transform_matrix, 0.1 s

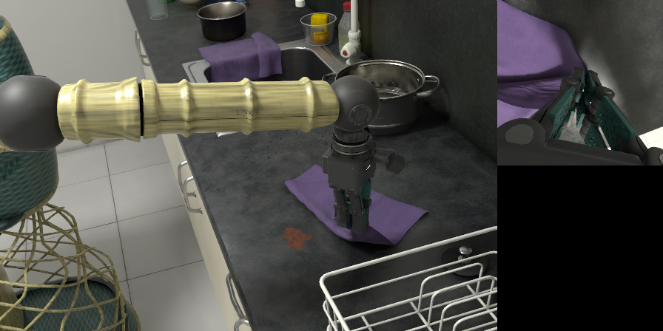R 732 -725 983, 0 1 -100, -75 -66 -1, 3. Camera 383 -1527 1677, 18 82 -54, 96 -27 -10
matrix: 0.657 -0.754 0.005 0.732 -0.754 -0.657 0.009 -0.725 -0.003 -0.009 -1.000 0.983; gripper: 0.003

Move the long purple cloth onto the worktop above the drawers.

matrix: 0.767 -0.642 0.003 0.724 -0.642 -0.767 0.010 -0.741 -0.004 -0.010 -1.000 0.956; gripper: 0.000
